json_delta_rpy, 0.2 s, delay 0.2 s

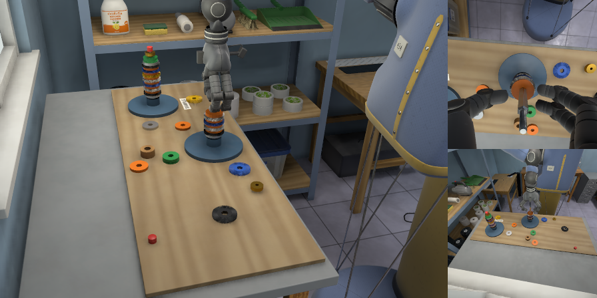R 614 -135 148, 1 0 -100, -17 98 0, 49, tips 0 -36 160, 15 35 163, -15 35 163. Base. Camera 732 974 668, -11 -85 -51, -99 12 2

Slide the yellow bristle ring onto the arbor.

{"arm": {"position": {"x": 0.3, "y": -9.9, "z": 42.9}, "grip": 0.40}}
